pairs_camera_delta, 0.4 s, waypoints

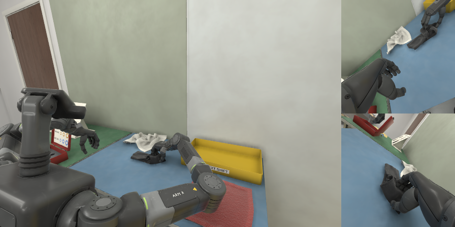R -78 260 925, -23 86 46, -72 -47 51, 42, tips 15 18 124, 21 76 125, 4 75 125, -13 75 122, -28 78 109. L -422 188 830, 3 96 27, -46 25 -85, 44, tips 15 -17 124, 21 -76 125, 4 -77 125, -13 -77 122, -27 -79 110. Base. Camera 523, -3 -96 -27

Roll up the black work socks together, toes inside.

R: position x=-2 y=+5 z=+3 rotation rx=+0.0 ry=+0.0 rz=+0.1 grip=-13 thumb thumb_x=+0 thumb_y=+6 thumb_z=+0 index index_x=+0 index_y=-8 index_z=+0 middle middle_x=+0 middle_y=-8 middle_z=+0 ring ring_x=+0 ring_y=-8 ring_z=+0 little little_x=+0 little_y=-8 little_z=+0 | L: position x=+0 y=+0 z=+0 rotation rx=+0.0 ry=+0.0 rz=-0.1 grip=-1 thumb thumb_x=+0 thumb_y=+0 thumb_z=-1 index index_x=+0 index_y=-1 index_z=+0 middle middle_x=+0 middle_y=+0 middle_z=+0 ring ring_x=+0 ring_y=+0 ring_z=+0 little little_x=+0 little_y=+1 little_z=+0 | base forward=+0 left=+0 turn_left=+0.0
